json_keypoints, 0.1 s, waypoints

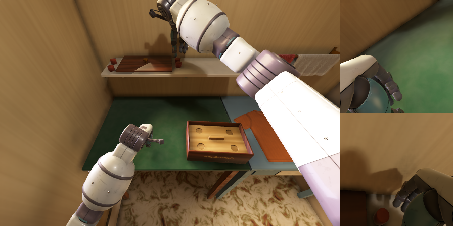R 958 -54 395, 0 -2 -100, 83 -55 1, 51, tips 21 22 153, 30 93 154, 6 94 155. L 580 117 50, 1 1 -100, -100 -5 -1, 17, tips 21 -39 153, 30 -76 154, 6 -77 154. Base. Head 0 46. Camera 188 0 682, 70 0 -72, 0 -100 0
{"right": {"points": [957.6, -51.5, 514.9, 927.9, -33.9, 394.6, 987.2, -73.4, 395.3], "thumb": [21.4, 21.8, 153.3], "index": [29.8, 93.2, 154.5], "middle": [6.0, 93.6, 154.6]}, "left": {"points": [578.7, 116.0, 170.0, 561.8, 116.0, 49.8, 598.6, 117.8, 50.2], "thumb": [21.3, -39.3, 153.2], "index": [29.9, -76.4, 154.3], "middle": [5.8, -76.7, 154.4]}, "base": [0.0, 0.0, 0.000], "head": [-0.002, 0.798]}

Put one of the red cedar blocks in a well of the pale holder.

{"right": {"points": [967.8, -48.0, 506.8, 940.4, -30.1, 386.0, 999.6, -70.0, 387.7], "thumb": [21.3, 21.4, 153.2], "index": [29.8, 93.4, 154.5], "middle": [6.1, 93.3, 154.7]}, "left": {"points": [578.0, 116.5, 170.1, 562.2, 115.8, 49.7, 599.9, 117.8, 50.6], "thumb": [21.3, -39.3, 153.3], "index": [29.9, -76.2, 154.6], "middle": [5.8, -76.6, 154.7]}, "base": [0.9, 0.3, 0.000], "head": [-0.005, 0.799]}
